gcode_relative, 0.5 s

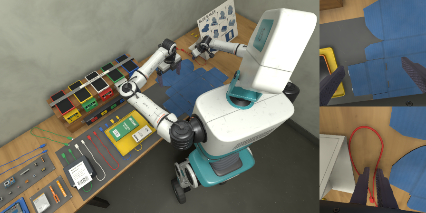R 713 -228 21, 44 -6 -90, -22 96 -17, 16. L 492 84 158, 2 -7 -100, 30 -95 7, 128. Base. Camera -178 415 1049, 49 -19 -85, -38 -93 -1

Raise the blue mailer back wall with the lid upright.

T1 G91 G1 X-22.1 Y4.3 Z28.8 A1.8 B1.7 C-7.3 S15.7
T2 G91 G1 X0.0 Y0.3 Z-12.0 A0.0 B0.0 C0.0 S117.0
